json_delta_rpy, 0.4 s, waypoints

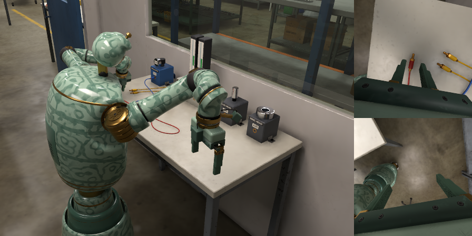R 235 -568 294, 0 0 -100, 0 -100 0, 110. L 330 523 56, -4 37 -93, 99 11 0, 34. Base. Camera -219 -1232 875, 41 77 -49, 89 -46 2

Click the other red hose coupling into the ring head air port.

{"right": {"position": {"x": 0.3, "y": 0.0, "z": -0.2}}, "left": {"position": {"x": -1.6, "y": -0.7, "z": -37.1}, "rotation": {"roll": 0.1, "pitch": 0.4, "yaw": -0.5}}}
